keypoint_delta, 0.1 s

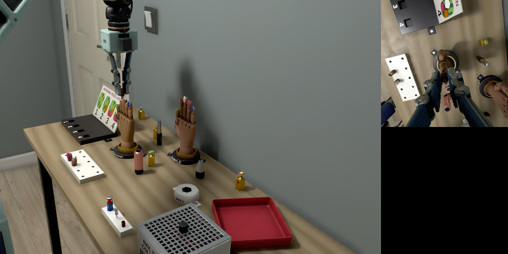R -207 358 1115, 0 100 0, 81 0 59, 14. Base. Camera 575, 1 40 92, 100 -3 0

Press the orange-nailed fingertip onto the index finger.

R500500500511500507489500492
